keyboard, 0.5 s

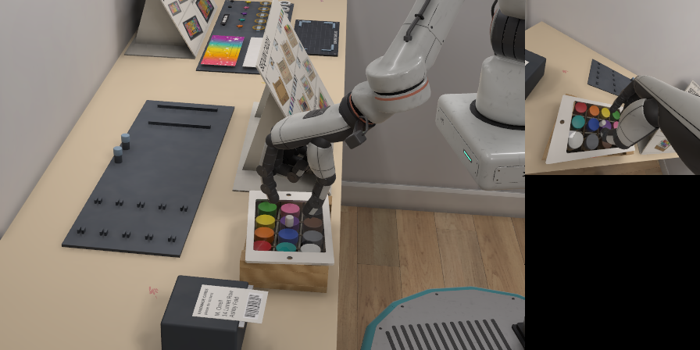R 66 753 1271, -9 99 5, -89 -10 45, 26, tips 22 32 177, 22 98 178, 9 62 105, -14 57 94, -30 56 84. Base. Camera 859, 1 49 87, 100 -2 0

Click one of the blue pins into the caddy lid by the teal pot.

> a68 r7 w60 e4 x3
